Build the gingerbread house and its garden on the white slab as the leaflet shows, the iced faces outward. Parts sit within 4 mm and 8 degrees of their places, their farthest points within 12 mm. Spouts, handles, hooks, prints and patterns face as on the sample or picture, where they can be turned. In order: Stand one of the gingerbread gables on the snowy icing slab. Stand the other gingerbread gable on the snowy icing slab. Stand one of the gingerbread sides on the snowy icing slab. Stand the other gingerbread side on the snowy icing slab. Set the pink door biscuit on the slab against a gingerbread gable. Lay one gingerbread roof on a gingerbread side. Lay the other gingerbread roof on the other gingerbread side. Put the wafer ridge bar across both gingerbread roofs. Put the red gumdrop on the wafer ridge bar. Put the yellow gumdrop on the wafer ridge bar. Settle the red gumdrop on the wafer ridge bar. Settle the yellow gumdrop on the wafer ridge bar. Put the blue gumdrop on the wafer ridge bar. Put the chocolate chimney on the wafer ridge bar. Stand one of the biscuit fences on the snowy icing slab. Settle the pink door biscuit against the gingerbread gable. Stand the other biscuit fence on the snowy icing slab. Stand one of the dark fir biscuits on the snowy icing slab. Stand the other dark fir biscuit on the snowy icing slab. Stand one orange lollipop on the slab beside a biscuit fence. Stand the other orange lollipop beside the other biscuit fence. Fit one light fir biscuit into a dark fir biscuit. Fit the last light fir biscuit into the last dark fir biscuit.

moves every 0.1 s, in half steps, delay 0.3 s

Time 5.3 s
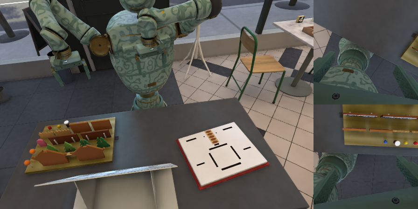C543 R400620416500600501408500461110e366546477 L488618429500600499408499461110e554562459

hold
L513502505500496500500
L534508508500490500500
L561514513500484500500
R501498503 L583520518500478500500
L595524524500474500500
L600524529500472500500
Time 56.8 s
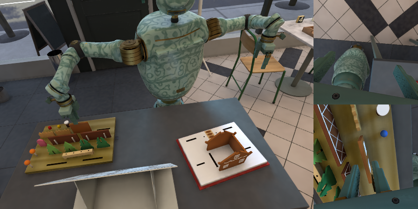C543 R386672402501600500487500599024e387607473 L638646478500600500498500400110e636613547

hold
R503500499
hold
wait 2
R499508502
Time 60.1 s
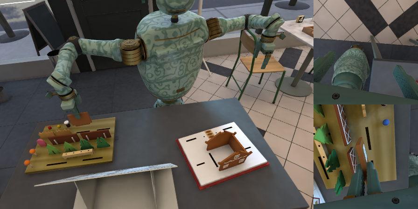C543 R396660398500600500479500598006e386600470 L638646478500600500498500400110e636613547

R608482465498474499500e497496409
R608484465498474499500e502504400
R608488465499474497500e511508391
R608492465501474498500e519514384
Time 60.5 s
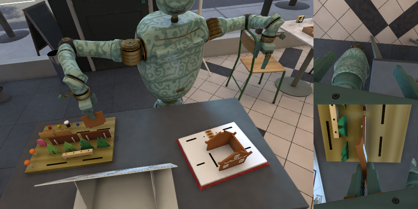C543 R418655391500600501461499592006e384596455 L638646478500600500498500400110e636613547

R609494466501474498500e530522380
R609496466498474499500
R609498468498474499500
R608498470501474498500
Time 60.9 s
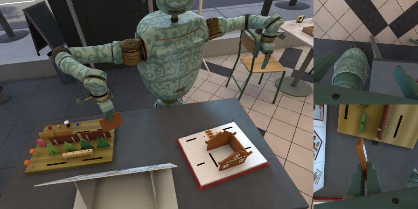C543 R441652384500600501444499583006e387598431 L638646478500600500498500400110e636613547

R608498470501474498500
R608498470498474499500
R609498471498474499500
R609500471498474499500
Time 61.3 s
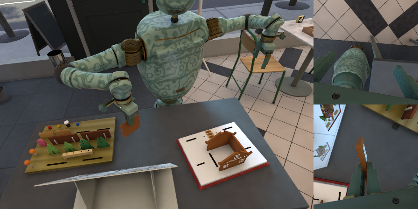C543 R464652377500600501429499570006e398605405 L638646478500600500498500400110e636613547

R609500472498474499500
R607500472498474499500
R607498472498472499500
R609498472500472500500
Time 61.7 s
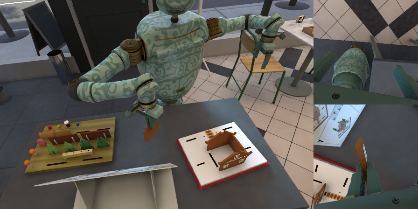C543 R488652370500600501416500555006e419611386 L638646478500600500498500400110e636613547

R609496472501474498500
R606494473499474497500
R606492473498474499500
R606488473498474499500e615504498
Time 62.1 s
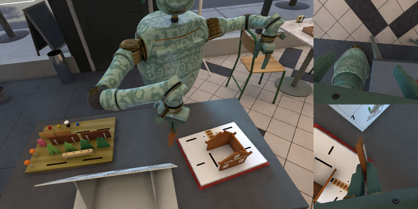C543 R512651364500600501407499537006e442613375 L638646478500600500498500400110e636613547

R606490473498474499500
R598504476498476499500
R583518478498480499500
R550532485496488498500
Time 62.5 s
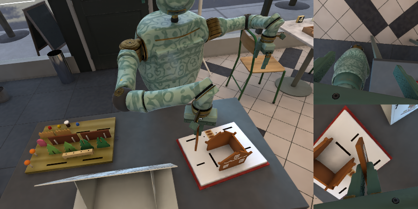C543 R535650358500600501402499518006e467613373 L638646478500600500498500400110e636613547

R518538491497494496500
R501526494499498497500
hold
hold
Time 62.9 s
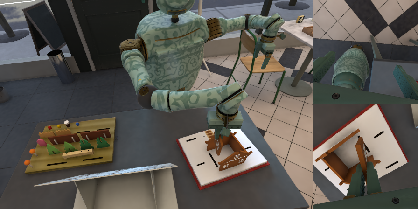C543 R553653355499600501400499504006e486615377 L638647478500600500498500400110e636613547

hold
hold
hold
R497498501
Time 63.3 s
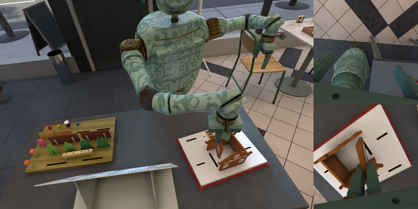C543 R553657354500600501400500503006e487617377 L638646478500600500498500400110e636613547

hold
hold
hold
R498516499
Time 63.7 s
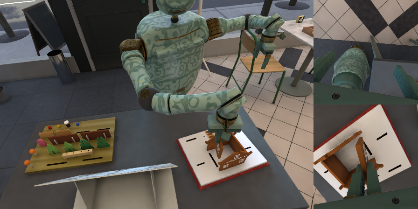C543 R553657354500600501400500503006e486617377 L638646478500600500498500400110e636613547

R498530499500496500500
R499536502500490500500
R499532502500486500500
R499528502500482500500e503528508
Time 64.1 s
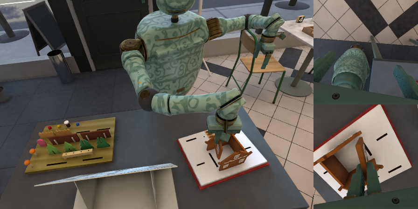C543 R553659354500600501400500502006e486618377 L638646478500600500498500400110e636613547

R500524500500480500500
R500524500500480500500
R499524502500480500500
R499524502498480499500
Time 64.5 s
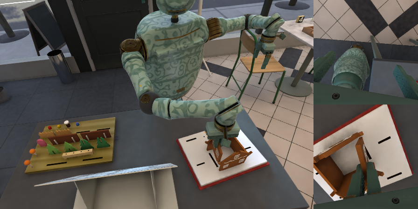C543 R553666354500600501400500491006e486624379 L638646478500600500498500400110e636613547

R499524502498480499500
R500526500500484500500
R500526500500488500500
R499526502500494500500
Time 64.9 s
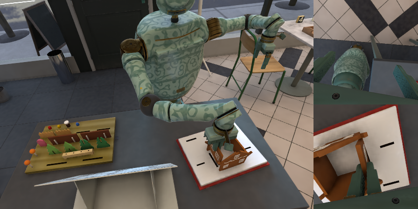C543 R553671354500600501403500476006e486628380 L638646478500600500498500400110e636613547

R498526499500498500500
R500524500
R499518502
R497512501
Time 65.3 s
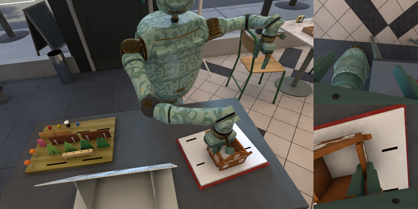C543 R553677354500600501405500469006e487631381 L638646478500600500498500400110e636613547

hold
hold
hold
R497504501500500500513
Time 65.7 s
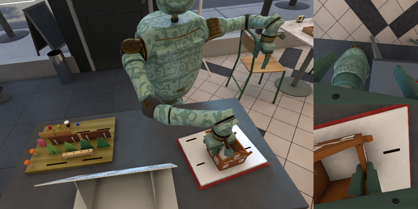C543 R553680354500600501405501468006e487633382 L638646478500600500498500400110e636613547

hold
hold
hold
hold
hold
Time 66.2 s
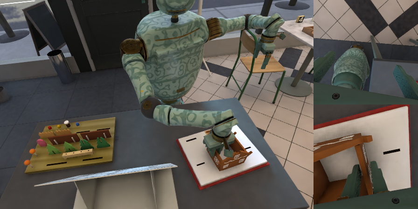C543 R553681354501600501405501468019e486634382 L638647478500600500498500400110e636613547

R500498500
R500494500
R500478500
R497458501
R487442503
R470440505500502500500
R437460508500504500500
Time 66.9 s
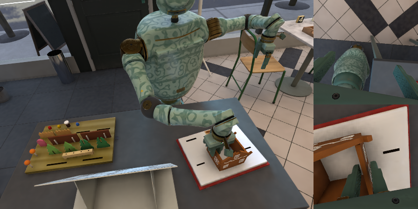C543 R553679354500600501405501469019e487633382 L638646478500600500498500400110e636613547

R408486513502506501500
R391498516502506501500e391510489
R388500517502506501500e386510498
R388500517502506501500e387502505
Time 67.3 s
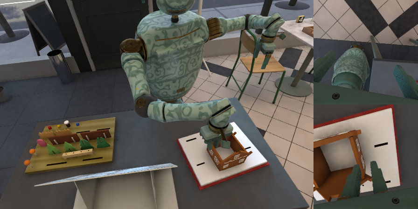C543 R546668355501600500405501470019e478628378 L638647478500600500498500400110e636613547

R388500517502506501500e388496512
R388498517502506501500e391492520
R387498519501506503500e391490528
R388498517501508503500
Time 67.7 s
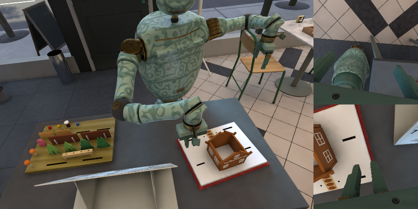C543 R523668358501600500403501474019e454629377 L638646478500600500498500400110e636613547

R388498517502506501500
R388496517500506500500
R388496517499506502500
R389496515499506502500
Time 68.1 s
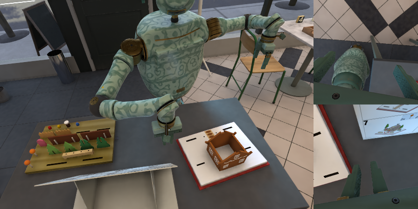C543 R502667361500600500402500478019e431627382 L638646478500600500498500400110e636613547

R387496514500504500500
R386494516497504501500
R389494515496504500528
R391494516496504500500
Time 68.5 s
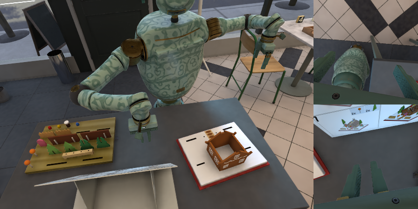C543 R475666365500600499401500483019e410620395 L638646478500600500498500400110e636613547

R390494513494502499500
R390494513491502500500
R390494513491502500500
R392496514489500499500
